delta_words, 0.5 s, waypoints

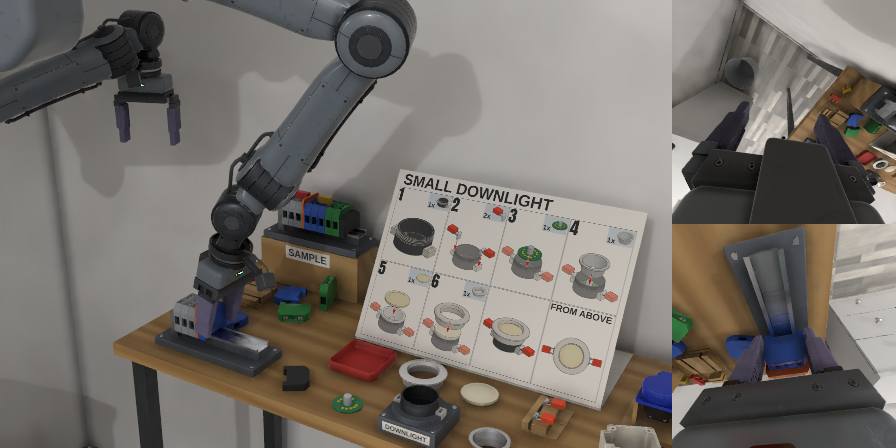R -198 650 1251, -23 96 14, -53 0 -85, 55. L -368 439 1623, 0 100 0, 98 0 -20, 94. Base. Camera 707, 0 36 93, 100 0 0

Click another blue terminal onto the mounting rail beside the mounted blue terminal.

R up 10 tipaway 0 open 15 L right 0 B500500500
